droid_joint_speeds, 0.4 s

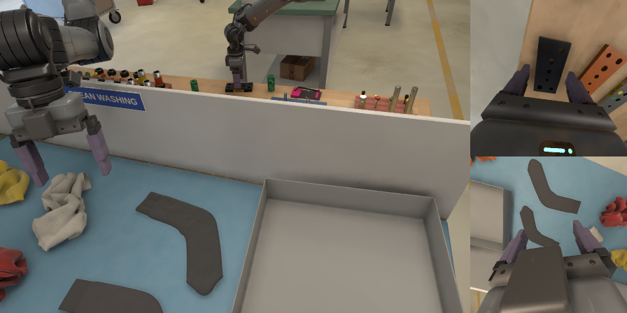R joints 25 -2 -1 91 -6 -102 7, 598 -221 385, 24 0 -97, 0 -100 0, 94. L joints -14 27 -124 74 45 -51 -20, -244 170 39, 0 1 -100, 96 -29 0, 72. Torso joints 786. Base. Camera 1017 15 727, -75 6 -66, 16 98 -9

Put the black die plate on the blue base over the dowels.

[0.00, 0.00, 0.00, 0.00, 0.00, 0.00, 0.00, 0.00, -0.02, -0.03, 0.04, -0.08, -0.07, 0.05, 0.05, 0.23, 0.000, 0.000, 0.000, 0.000]
